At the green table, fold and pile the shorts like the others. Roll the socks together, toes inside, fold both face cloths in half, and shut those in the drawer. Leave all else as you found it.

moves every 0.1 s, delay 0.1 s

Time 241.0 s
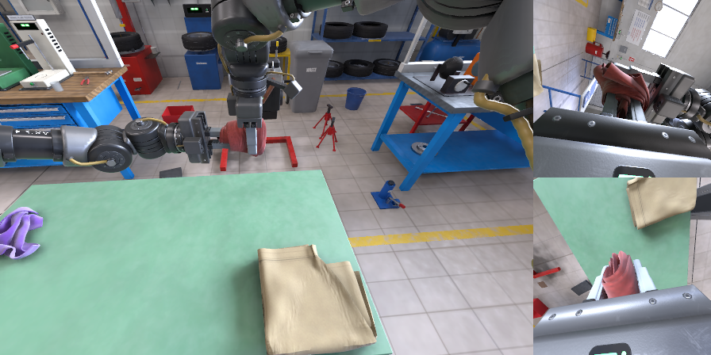C545 R493576352500600500501500400037e541495306 L488569351600500501500401511014e376541309 E500545

R501500500500501500497
hold
R500499500500500500497
hold
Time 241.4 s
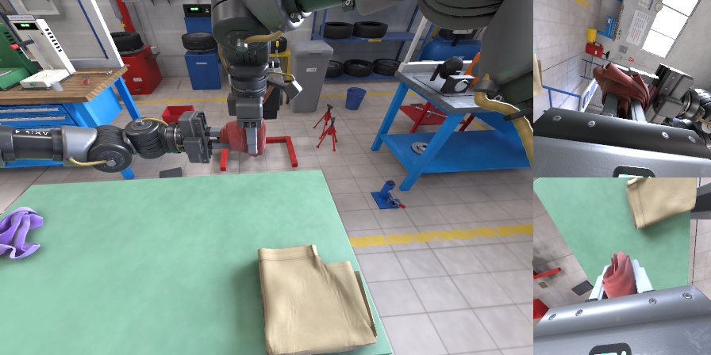C545 R493576352500600500500500400033e541495306 L488569351600500501500401511014e376541309 E500545

R500500500500500500497
hold
R500500501500500500497
hold
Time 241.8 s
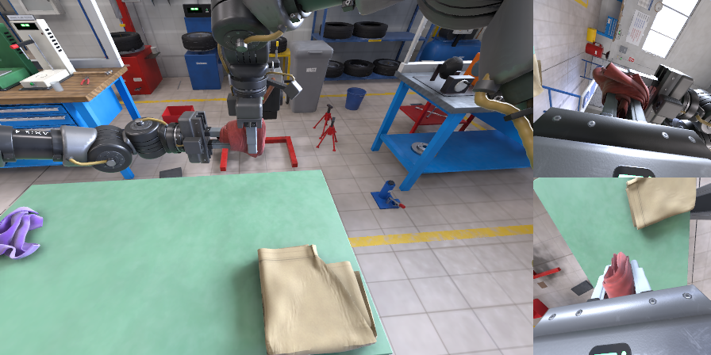C545 R493576352500600500500500400030e541495306 L488569351600500501500401511015e376541309 E500545

R500500501500500500497
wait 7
L500500498
L498500498
L497500499
